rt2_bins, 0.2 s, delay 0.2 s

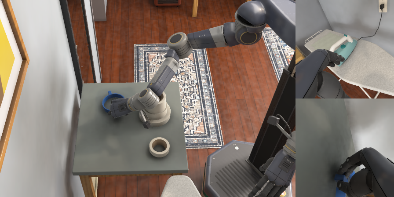R 610 -397 29, -17 -53 -83, 95 -30 -1, 8, tips 14 33 124, 25 56 126, 7 57 125, -10 40 60, -21 39 54. L 497 277 312, 25 -23 -94, -87 -47 -11, 96, tips 15 12 123, 21 -106 124, 4 -106 125, -13 -107 122, -28 -104 102. Base. Camera 1091 533 1358, -37 -53 -76, -82 57 0

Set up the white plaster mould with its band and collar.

0 118 137 156 127 129 138 255 128 129 128 128 129 128 128 127 128 128 128 128 128 128 127 128 128 128 128 128 128 0 128 128 128 128 128 128 128 128 128 128 128 128 128 128 128 128 128 128
